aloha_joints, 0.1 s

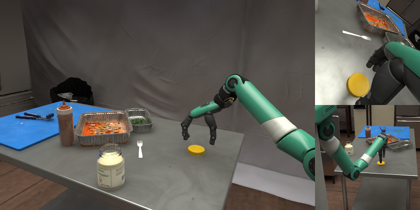R joints 34 22 98 20 -89 -29, 645 -275 65, 0 0 -100, 100 1 0, 89, tips 21 3 154, 30 112 155, 6 112 154. Camera 430 576 450, 42 -87 -28, -90 -44 2
[0.595, 0.391, 1.715, 0.347, -1.553, -0.509, 0.75, 0.021, 0.003, 0.154, 0.030, 0.112, 0.155, 0.006, 0.112, 0.154]

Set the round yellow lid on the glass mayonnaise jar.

[0.584, 0.372, 1.680, 0.343, -1.497, -0.520, 0.69, 0.021, 0.006, 0.154, 0.030, 0.108, 0.155, 0.006, 0.107, 0.154]
